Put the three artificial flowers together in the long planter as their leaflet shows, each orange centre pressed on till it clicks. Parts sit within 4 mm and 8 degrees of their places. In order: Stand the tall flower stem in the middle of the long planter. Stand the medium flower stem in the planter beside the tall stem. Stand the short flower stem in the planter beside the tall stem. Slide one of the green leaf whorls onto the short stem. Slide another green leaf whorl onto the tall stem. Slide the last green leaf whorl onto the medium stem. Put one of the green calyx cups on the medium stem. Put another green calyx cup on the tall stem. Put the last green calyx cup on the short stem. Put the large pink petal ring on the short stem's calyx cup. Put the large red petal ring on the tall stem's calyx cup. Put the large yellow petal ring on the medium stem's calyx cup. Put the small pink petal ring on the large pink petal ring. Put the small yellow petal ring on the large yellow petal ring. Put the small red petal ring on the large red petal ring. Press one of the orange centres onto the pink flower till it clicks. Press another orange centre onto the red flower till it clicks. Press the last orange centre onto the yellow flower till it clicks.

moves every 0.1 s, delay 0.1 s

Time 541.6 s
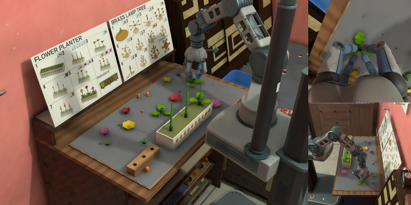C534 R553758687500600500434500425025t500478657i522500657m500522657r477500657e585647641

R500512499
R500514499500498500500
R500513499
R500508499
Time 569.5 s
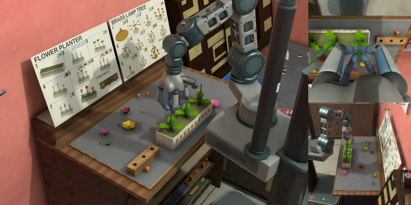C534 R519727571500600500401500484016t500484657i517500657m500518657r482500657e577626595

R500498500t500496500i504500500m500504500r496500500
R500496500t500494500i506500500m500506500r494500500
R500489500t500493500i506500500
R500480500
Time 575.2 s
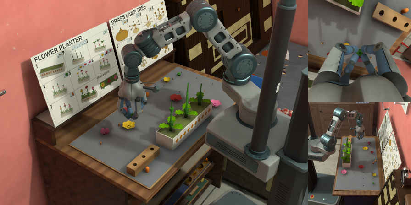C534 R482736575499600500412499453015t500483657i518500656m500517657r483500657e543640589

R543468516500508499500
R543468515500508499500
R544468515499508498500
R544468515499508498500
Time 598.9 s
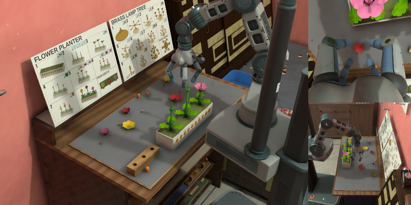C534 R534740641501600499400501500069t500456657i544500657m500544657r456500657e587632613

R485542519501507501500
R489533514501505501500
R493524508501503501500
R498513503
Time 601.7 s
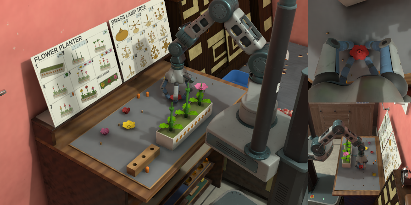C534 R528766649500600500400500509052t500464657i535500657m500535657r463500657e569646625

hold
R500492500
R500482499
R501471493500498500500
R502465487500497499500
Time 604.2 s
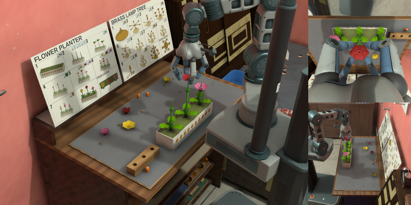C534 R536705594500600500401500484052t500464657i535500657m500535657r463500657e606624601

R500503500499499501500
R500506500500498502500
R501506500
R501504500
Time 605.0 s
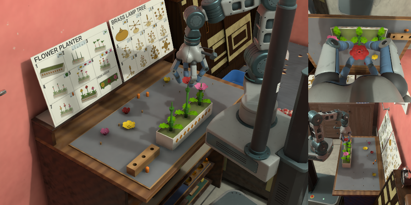C534 R536709594498600500402498482052t500464657i535500657m500535657r463500657e606624601

hold
R500506500
R500512500
R500515500
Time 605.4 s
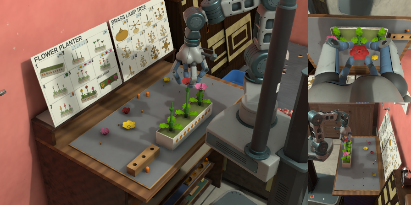C534 R536711594498600500402498482052t500464657i535500657m500535657r463500657e605624601

R500514500
R500508500
R500503500
hold
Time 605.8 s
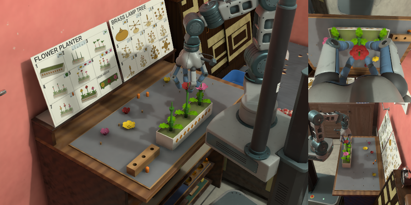C534 R536715594498600500402498482052t500464657i535500657m500535657r463500657e604624601

hold
R500499500i496500499m499496499r504500499
Rt500501500i499500500m500499500r501500500
R500498500t500499500i501500500m500501500r499500500
R500496500t500497500i503500500m500503500r497500500
R500489500t500495500i505500500m500505500r495500500
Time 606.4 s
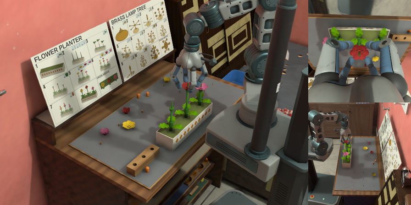C534 R536715594498600500402498482053t500464657i536500657m500536657r462500657e604624601

R499481500t500493500i508500500m500508500r493500500
R495478500500499500500i506500500m500506500r496500500
R488481500
R475489500500496500500
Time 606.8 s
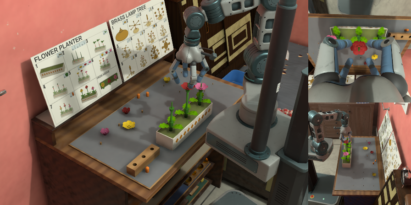C534 R535708594498600500402498482067t500457657i543500657m500543657r456500657e606624601

R463499501500492500500
R454509501500490499500
R452517500500489500500
R455527500501488500500
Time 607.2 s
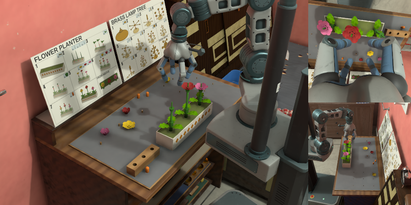C534 R521707595499600499404499472069t500456657i544500657m500544657r456500657e592625601

R461536500501488500500e456514496
R464541500500489501500e457518496
R466542501500489501500
R466542500500488501500
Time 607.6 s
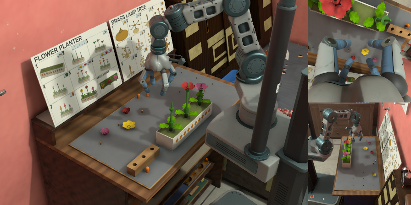C534 R503721595500600500410500456069t500456657i544500657m500544657r456500657e571630600

R465543500500488501500
R465543500501488501500
R467542500501489501500
R467541500500489501500
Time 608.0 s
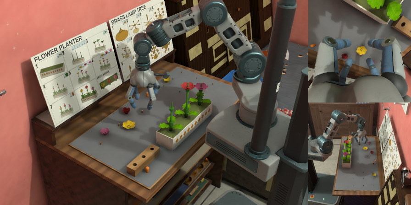C534 R489739595501600500419500441069t500456657i544500657m500544657r456500657e552640599

R469539500500490501500
R478532500500492501500
R487523500501495501500
R494512501
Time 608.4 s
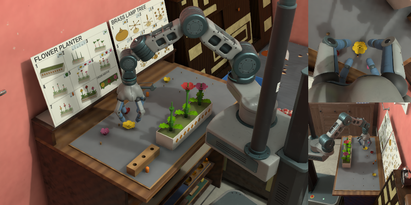C534 R476755595501600499428501430069t500456657i544500657m500544657r456500657e536651598

R498504500500499501500
hold
hold
R500505500
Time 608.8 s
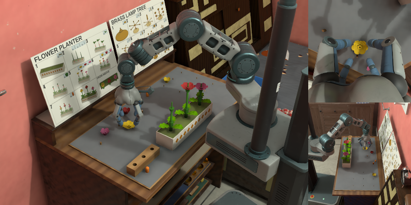C534 R474758595500600500430500428069t500456657i544500657m500544657r456500657e534653598

R500510500
R501513499
R501513499
R500513500e497508500
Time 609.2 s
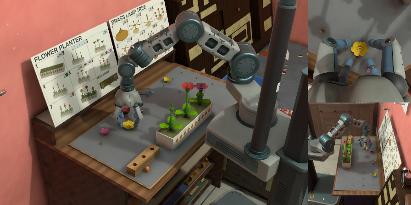C534 R475762595500600500430500429069t500456657i544500657m500544657r456500657e533654598

R500511500e498508500
R500506500e499505500
hold
R500500500
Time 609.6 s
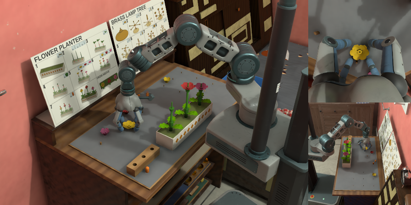C534 R475766595500600500430500429069t500456657i544500657m500544657r456500657e532657598

hold
Rt500506500i494500500m500494500r506500500
Rt500501500i498500500m500498500r502500500
Rt500504499i493500499m500493499r507500499
Rt500505500i495500500m500495500r505500500
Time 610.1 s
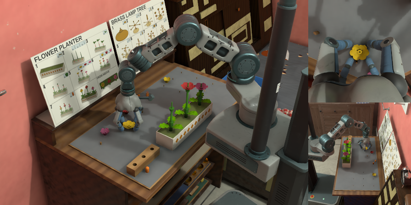C534 R475766595500600500430500429063t500459657i541500657m500541657r459500657e532657598

Rt500504500
Rt500503501i496500501m500496501r504500501
Rt500499500i499500500m500499500r501500500
Rt500503499i494500498m500495498r505500498
Rm500495498r506500498
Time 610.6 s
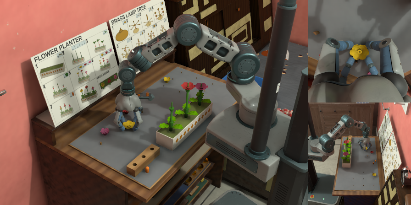C534 R475766595500600500430500428054t500463657i537500658m500536658r463500658e532657598

hold
hold
R501491500
R502482499500501500500
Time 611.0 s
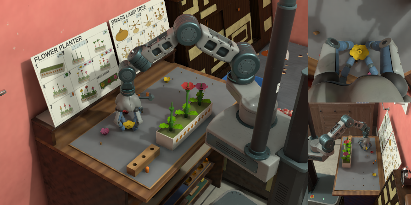C534 R475766595500600500430500429052t500464657i536500657m500535657r464500657e532657598

R508472496500504500500
R516466492500507500500
R523462488500510500500
R527461486500512499500
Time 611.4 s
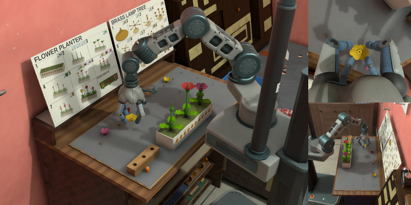C534 R479753592499600500425499434052t500464657i536500657m500535657r464500657e538650597

R528461485500513499500
R528461485500513499500
R529461485500513499500
R529461485500513499500
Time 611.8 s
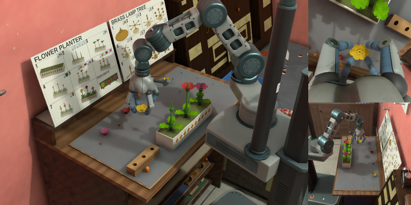C534 R491736586499600500414499449052t500464657i536500657m500535657r464500657e553638595

R529461485499513499500
R529461485499513499500
R529464485500513499500
R530469484500512499500
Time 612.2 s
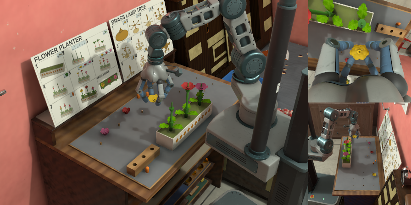C534 R503720579499600500406499467052t500464657i536500657m500535657r464500657e568630595

R532478483500511499500
R531487484500510499500
R523497488499507499500
R514504492499504499500
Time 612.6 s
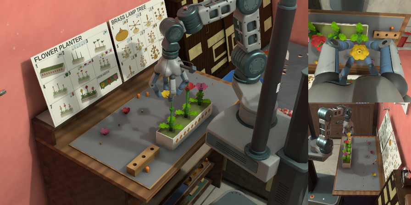C534 R516711573499600501402499482052t500464657i536500657m500535657r464500657e581626596

R506505496
hold
hold
hold
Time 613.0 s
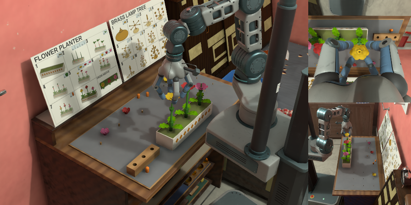C534 R519713571500600500401500484052t500464657i536500657m500535657r464500657e583625596

R500503500
R500505500500499500500
R500505500
R500504500
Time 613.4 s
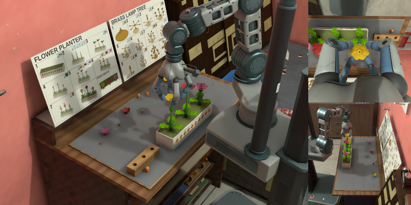C534 R519714571500600500401500483052t500464657i536500657m500535657r464500657e583626596

R500505500
R500505500
hold
R501501500
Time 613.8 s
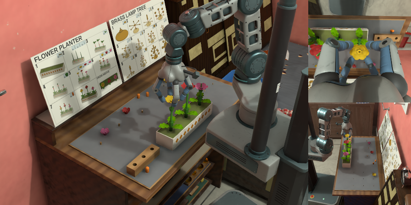C534 R519716571500600500401500483052t500464657i536500657m500535657r464500657e582626596

hold
hold
R499506500e499503496
R499512500
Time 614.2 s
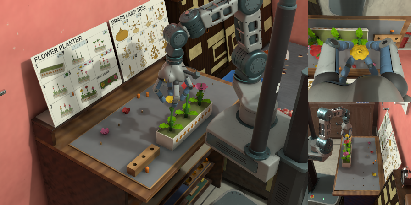C534 R519717571500600500401500483052t500464657i536500657m500535657r464500657e582626596

R501515500
R500514500
R500509500
hold
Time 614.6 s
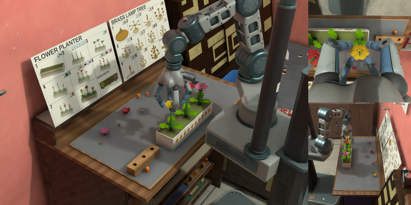C534 R519723571500600500401500483052t500464657i536500657m500535657r464500657e580627594

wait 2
R500499500t500501499i498500499m500498499r503500499
Rt500499500i499500500m500499500r499500500
R500498500t500498500i502500500m500502500r498500500
R500496500t500496500i504500500m500504500r496500500
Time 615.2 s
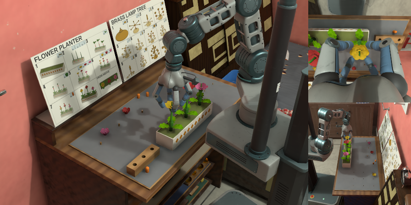C534 R519723571500600500401500483053t500463657i536500657m500535657r463500657e580627594

R500485500t500495500i505500500m500505500r495500500
R500476500i505500500m500505500
R500482501m500504500r497500500
Rm500503500
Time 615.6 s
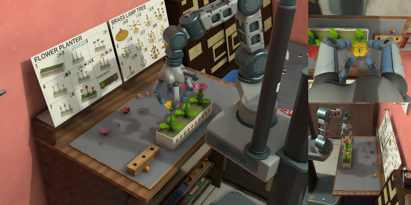C534 R519717571499600500401499483063t500458657i541500657m500540657r459500657e582626595

R500500500
Rt500499501
R500499500t500504501i495500500m500496500r505500500
R499492500
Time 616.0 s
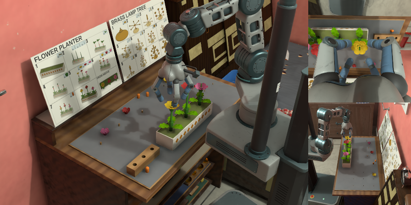C534 R519715571500600500401500483067t500457657i543500657m500543657r457500657e583626595

R496486501t500505500m500496500r505500500
R490488502t500505500i495500500m500496500r505500500
R481495503500501499500m500496500
R469504505t500503499i497500499r503500499
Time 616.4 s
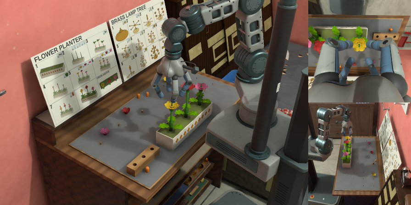C534 R517711572500600500401499483056t500463658i537500657m500538657r463500657e582626596

R459511506499502499500t500505498i494500498m500494498r506500498
R455517507499502499500t500501500i499500500m500499500r501500500
R454522507499502499500t500499501
R456528507499502499500
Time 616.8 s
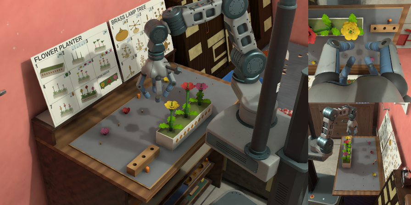C534 R501715574502600499401502486047t500468656i532500656m500533656r468500656e567630594

R458532507499503499500
R459533507499503500500
R459533506499502500500
R460534506499502500500e459531499
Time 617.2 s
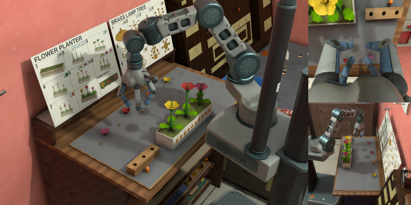C534 R483728577505600497401504490050t500466658i534500657m500534657r466500657e547639593

R459534506499502500500
R460534507499502500500
R460534506499503500500
R462534506499503500500
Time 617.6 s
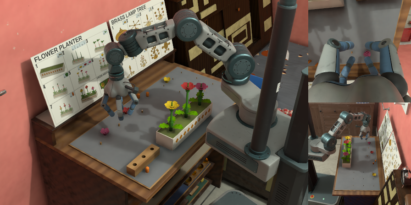C534 R466742580507600495401506492050t500466658i534500657m500534657r466500657e528652592

R466532506499502500500
R475527504499501500500
R484520502
R493511501500501501500
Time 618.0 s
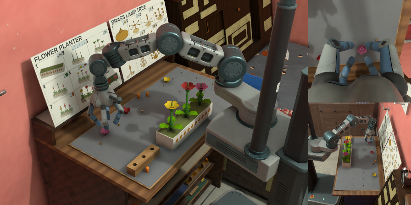C534 R452755582509599493400508495050t500466658i534500657m500534657r466500657e514665592

hold
hold
hold
R500506499500502500500
